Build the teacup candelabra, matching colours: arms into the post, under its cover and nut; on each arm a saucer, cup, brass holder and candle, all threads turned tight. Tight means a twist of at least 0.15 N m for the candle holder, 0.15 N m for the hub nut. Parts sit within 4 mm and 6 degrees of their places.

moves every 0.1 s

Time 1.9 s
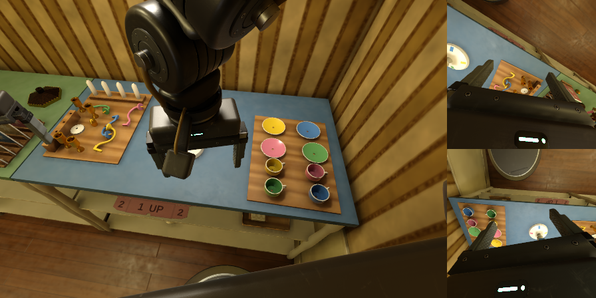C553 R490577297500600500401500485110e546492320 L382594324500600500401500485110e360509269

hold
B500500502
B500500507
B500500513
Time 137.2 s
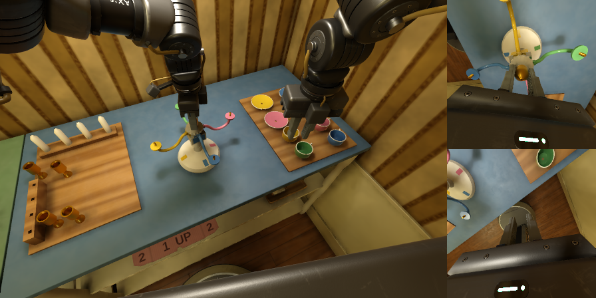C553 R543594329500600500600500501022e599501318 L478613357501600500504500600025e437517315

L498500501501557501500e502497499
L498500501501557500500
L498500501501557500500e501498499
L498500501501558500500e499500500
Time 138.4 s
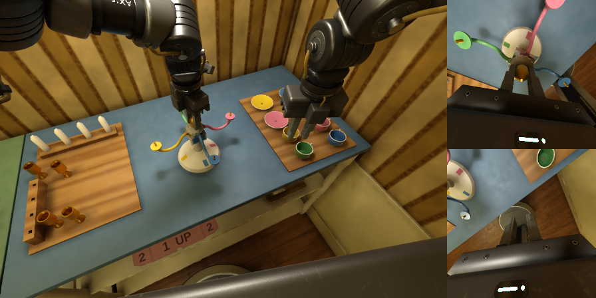C553 R543594329500600500600500501022e600501318 L477613357500600500557500418025e438516315

L500500501500556500500e499501500
L500500501500558500500e500500500
L500500501500558500500e500499499
L500500501500557500500e499501500
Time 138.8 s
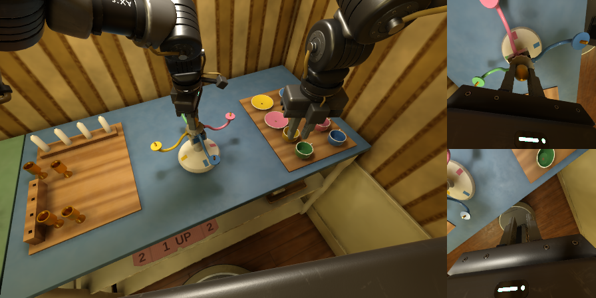C553 R543594329500600500600500501022e600501319 L477613357500600500477500403025e438516315

L500500500500556500500
L500500500500556500500
L500500500500557500500
L500500500500554500500
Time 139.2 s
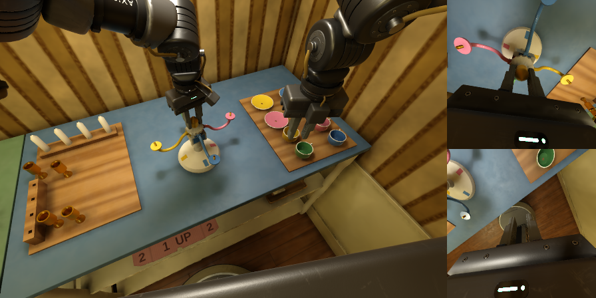C553 R543594329500600500600500501022e600501318 L477613357500600500413500451025e440513314

L499500500500534500500
L499500500500513500500
hold
hold
L499499500500500500510
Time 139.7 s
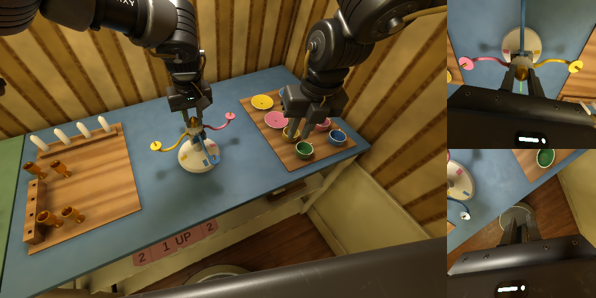C553 R543594329500600500600500501022e600501318 L477613357500600500405500470025e441511313

L499499500500500500509
hold
hold
L500500499500496500500
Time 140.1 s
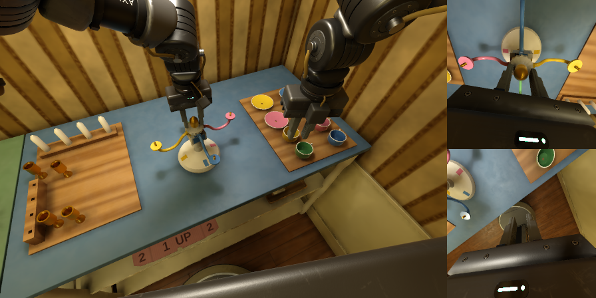C553 R543594329500600500600500501022e600501318 L477613357500600500405500469034e442511313

L501500500500478500500
L501500500500459500500
L500501500500450500500
L499500500500448500500
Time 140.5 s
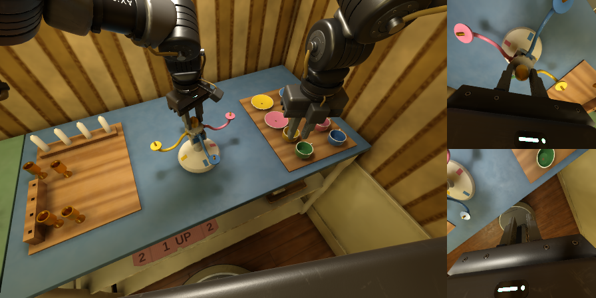C553 R543594329500600500600500501022e600501318 L477613357500600500438500422034e439514314

L499500499500448500500
L500500500500447500500
L501500500500447500500
L500500500500448500500
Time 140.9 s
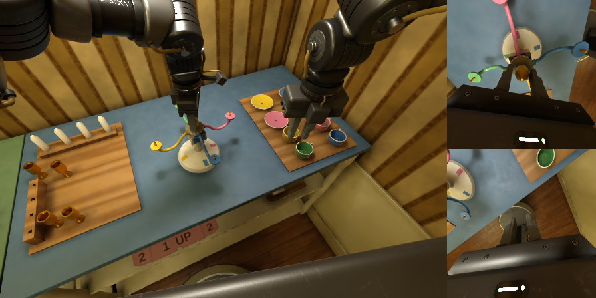C553 R543594329500600500600500501022e600501318 L477613357500600500510500400034e436519316

L500500500500447500500
L500500500500448500500
L500500500500448500500
L500500499500448500500e498504501
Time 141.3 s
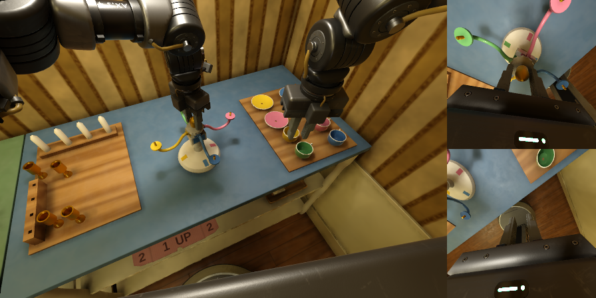C553 R543594329500600500600500501022e600501318 L477613357500600500577500436034e433525318

L500500500500447500500
L500500500500448500500e501500500
L499500500500448500500e501496499
L500499499500447500500
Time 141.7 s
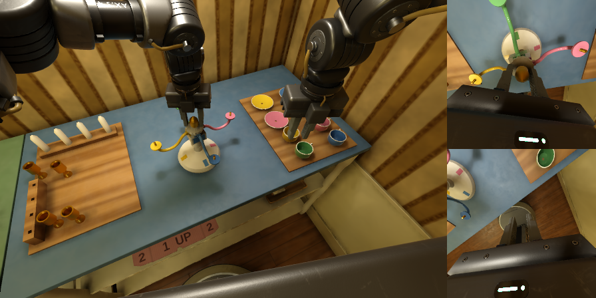C553 R543594329500600500600500501022e600501318 L477613357500600500600500507034e433525318

L500499499500448500500e500502501
L500500500500448500500e500501500
L500500500500447500500e501497499
L500500500500448500500e500500500
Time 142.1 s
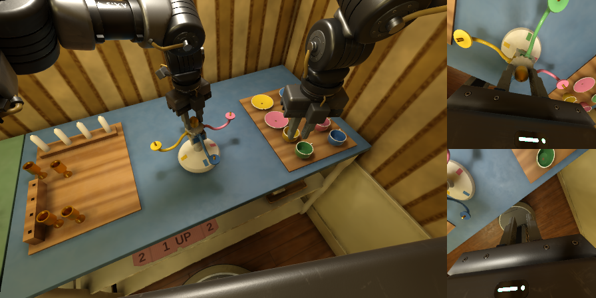C553 R543594329500600500600500501022e600501318 L477613357500600500567500574034e433525318

L500500500500448500500e500500500
L500501500500450500466e500501500
L500500500500468500500
hold
